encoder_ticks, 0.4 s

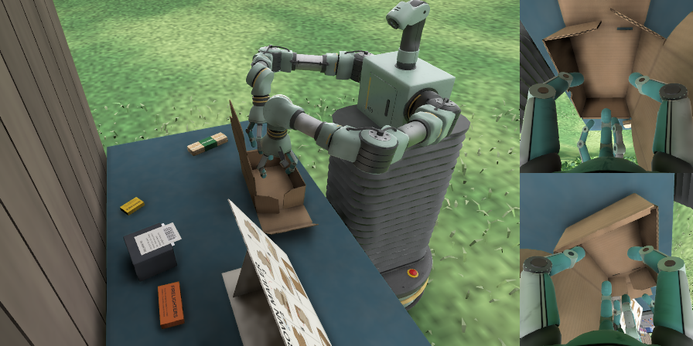R joints 95 28 -83 97 -114 100 98, 519 -56 122, 7 25 -97, -52 84 18, 70, tips 0 -43 145, 37 22 146, -37 22 146. L joints 100 29 -89 89 -106 102 54, 531 88 133, -2 -23 -97, 91 40 -11, 74, tips 0 46 147, 39 -23 147, -39 -22 147. Torso joints 251. Base. Camera 866 1004 853, -24 -76 -61, -95 32 -3
3131,2366,1099,3156,746,3191,3167,70,0,-43,145,37,22,146,-37,22,146,3183,2378,1037,3065,838,3213,2659,74,0,46,147,39,-23,147,-39,-22,147,251,0,0,2048

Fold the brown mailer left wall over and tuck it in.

3071,2361,1130,3138,795,3088,2934,42,0,-36,143,29,16,143,-29,16,143,3185,2460,1026,3059,846,3232,2652,46,0,36,143,28,-17,143,-29,-16,142,251,0,0,2048
